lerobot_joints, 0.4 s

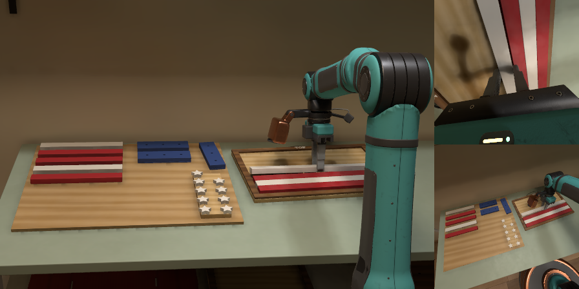R joints -14 11 104 -2 79 -96, 669 149 44, -23 -10 -97, -91 -34 25, 27. Camera -910 201 823, 89 14 -43, 17 -98 5
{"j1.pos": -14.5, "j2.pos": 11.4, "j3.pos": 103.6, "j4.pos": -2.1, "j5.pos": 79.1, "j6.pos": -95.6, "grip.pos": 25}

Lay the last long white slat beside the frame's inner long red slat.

{"j1.pos": -14.7, "j2.pos": 11.2, "j3.pos": 104.4, "j4.pos": -3.1, "j5.pos": 78.1, "j6.pos": -95.3, "grip.pos": 18}
